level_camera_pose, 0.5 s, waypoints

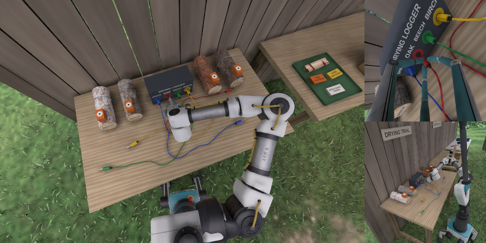R -70 785 421, -22 58 78, 21 81 -54, 13, tips 0 -11 198, 12 5 199, -14 6 199. Base. Camera 847, 0 93 36, 100 0 0
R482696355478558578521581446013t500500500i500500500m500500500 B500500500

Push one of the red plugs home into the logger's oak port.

R481696359478558578521581446000t500501500i489497496m511497496
